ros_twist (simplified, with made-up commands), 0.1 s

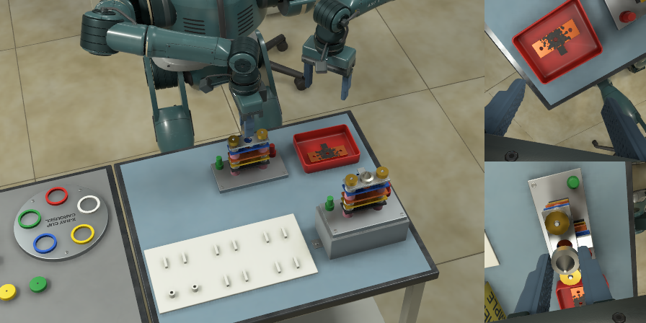R 435 -18 156, 1 0 -100, -100 -2 -1, 27. L 403 183 192, 0 0 -100, -71 -71 1, 80. Base. Camera 1688 -330 1454, -66 16 -74, 27 96 -3

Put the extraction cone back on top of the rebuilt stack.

right_twist: {linear: {x: 0.003, y: 0.005, z: -0.012}, angular: {x: 0.00, y: 0.00, z: 0.00}}
right_gripper: {position: 0.022}
left_twist: {linear: {x: 0.000, y: 0.000, z: 0.000}, angular: {x: 0.00, y: 0.00, z: 0.00}}
left_gripper: {position: 0.080}
cmd_vel: {linear: {x: 0.000, y: 0.000}, angular: {z: 0.00}}
